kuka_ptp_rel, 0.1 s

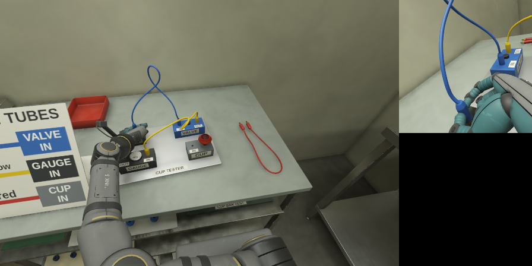R joints -97 69 -79 90 9 34 146, 555 292 67, 83 30 -47, 29 -95 -9, 3, tips 16 27 90, 17 48 92, 6 38 53. Torso joints 435. Base. Head -10 46. Camera 18 146 558, 68 -12 -72, -17 -98 0

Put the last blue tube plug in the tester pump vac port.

PTP_REL {A1 -0.02, A2 0.19, A3 0.09, A4 0.02, A5 0.07, A6 -0.05, A7 0.15}
GRIP(0.0)
SET_thumb({thumb_x 1.0, thumb_y 1.4, thumb_z -0.2})
SET_index({index_x 0.8, index_y -1.4, index_z -0.8})
